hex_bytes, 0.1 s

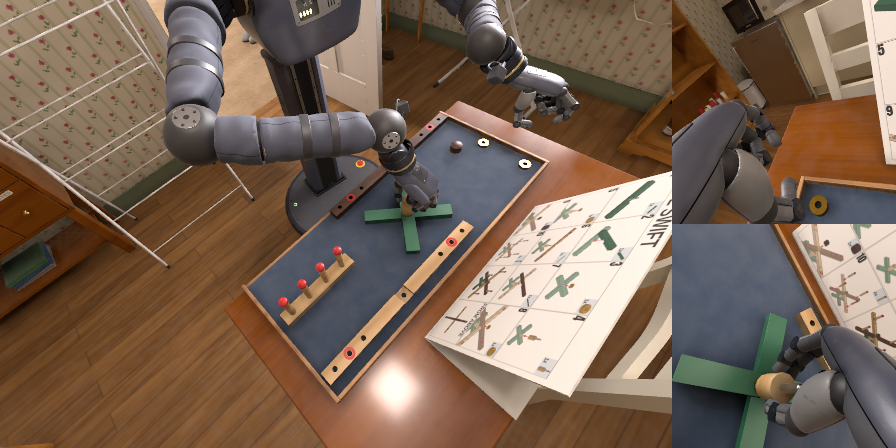R 85 583 406, -24 97 8, 92 26 -29, 27, tips 15 27 124, 24 68 125, 6 69 125, -10 42 56, -22 42 51. L 387 518 531, 22 93 -28, -93 29 23, 22, tips 16 -21 107, 17 -72 108, 6 -43 74, -10 -40 66, -21 -39 59. Base. Camera 659, -12 85 52, 99 14 0

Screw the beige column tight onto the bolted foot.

8008008007FD8B2A89E09800800800800800800800800800800800800800800800800800800800800800C54800800800800800800800800800800800800800800800800800800
